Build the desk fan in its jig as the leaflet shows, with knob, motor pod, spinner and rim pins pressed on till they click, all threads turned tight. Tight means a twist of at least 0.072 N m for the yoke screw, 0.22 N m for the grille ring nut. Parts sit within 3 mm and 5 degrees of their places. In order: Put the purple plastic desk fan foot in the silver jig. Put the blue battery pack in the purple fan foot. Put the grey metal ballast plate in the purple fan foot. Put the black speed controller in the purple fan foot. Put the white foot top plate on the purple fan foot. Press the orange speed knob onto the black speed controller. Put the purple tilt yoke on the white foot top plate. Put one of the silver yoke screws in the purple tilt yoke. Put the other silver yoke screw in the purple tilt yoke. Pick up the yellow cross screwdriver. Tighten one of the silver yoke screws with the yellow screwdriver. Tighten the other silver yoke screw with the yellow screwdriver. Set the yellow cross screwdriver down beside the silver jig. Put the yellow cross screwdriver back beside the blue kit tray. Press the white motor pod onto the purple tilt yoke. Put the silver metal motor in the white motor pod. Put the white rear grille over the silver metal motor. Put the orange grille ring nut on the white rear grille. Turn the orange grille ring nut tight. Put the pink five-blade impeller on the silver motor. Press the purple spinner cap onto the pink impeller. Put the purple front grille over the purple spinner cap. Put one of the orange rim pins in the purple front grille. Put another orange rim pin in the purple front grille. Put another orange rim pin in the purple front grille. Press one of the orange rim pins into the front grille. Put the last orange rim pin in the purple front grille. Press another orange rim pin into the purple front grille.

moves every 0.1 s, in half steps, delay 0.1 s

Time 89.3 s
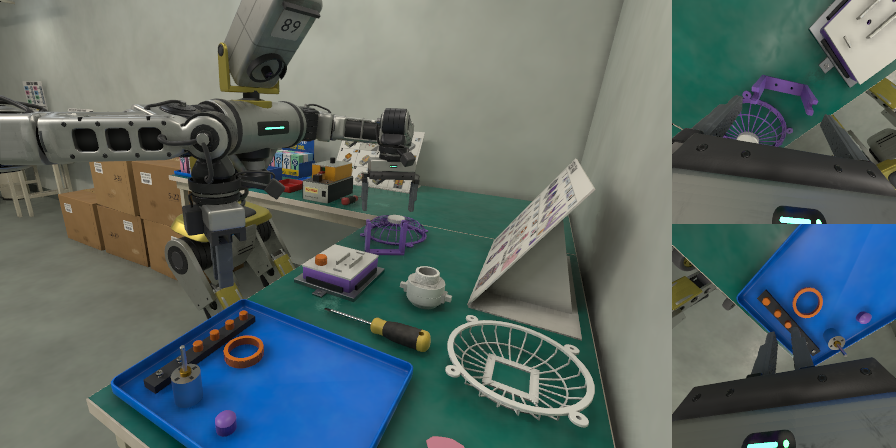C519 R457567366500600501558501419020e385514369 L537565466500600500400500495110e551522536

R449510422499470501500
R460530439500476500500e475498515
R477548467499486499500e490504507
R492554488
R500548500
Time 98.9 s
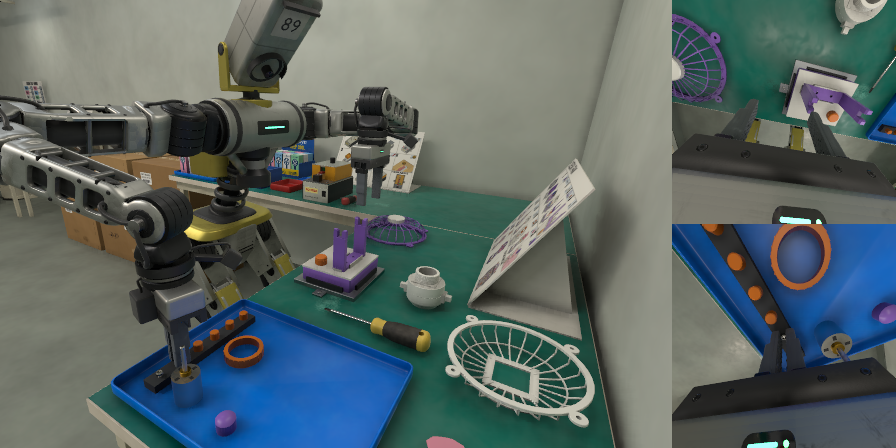C519 R448590353500600500571500429007e382514372 L525554453501600500450500413070e551512519

L546526594
R500502500 L546532591
L545536589
L545538589
L545538589
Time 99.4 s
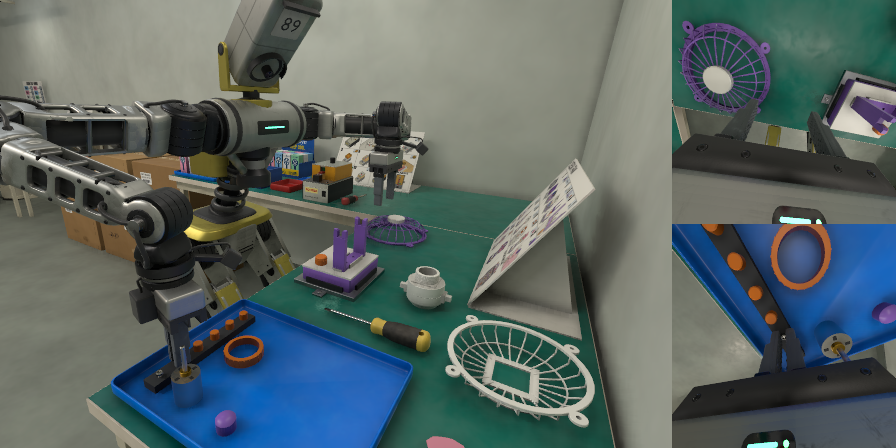C519 R448590353500600500571500429007e382514372 L537563478501600500450500413070e550518548

L545538589
L542538586500502500500
L537532575
L531524559
L520516539
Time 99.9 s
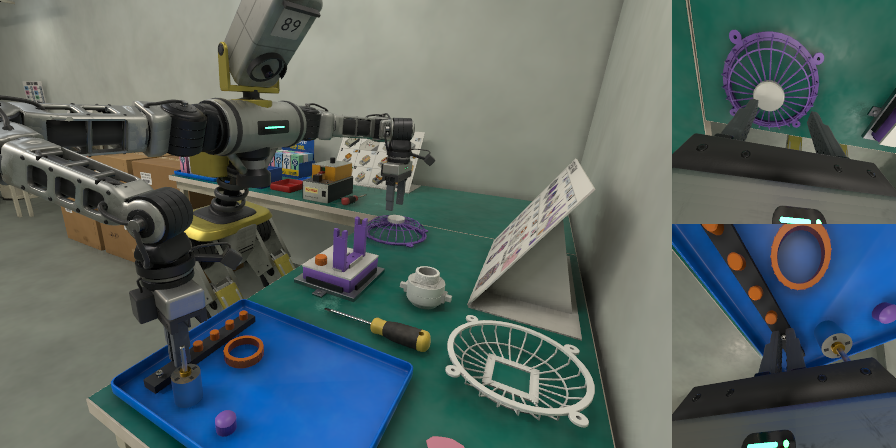C519 R448590353500600500571500429007e382514371 L548572499500600500450500414070e540521570

L512510522
L505504509
hold
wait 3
R500490500
R500478500 L500500500
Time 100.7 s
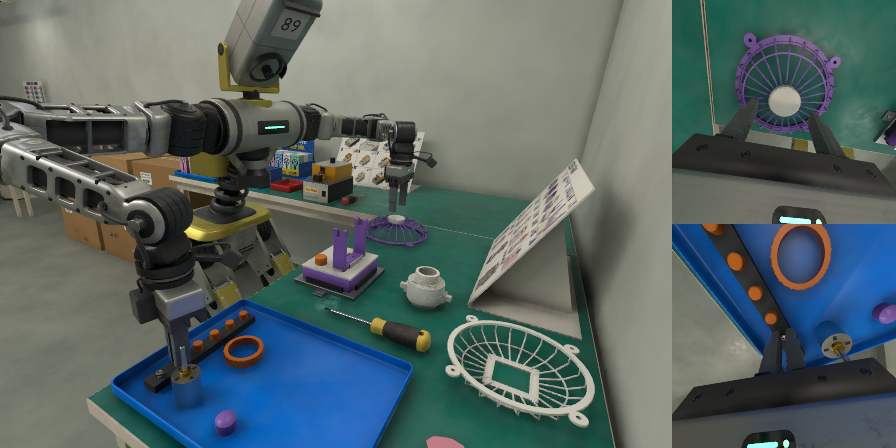C519 R448590353500600500571500429007e381514372 L549573501501600500450500414070e538521573

R500460500
R504448504
R519440523
R538438544
R553448563
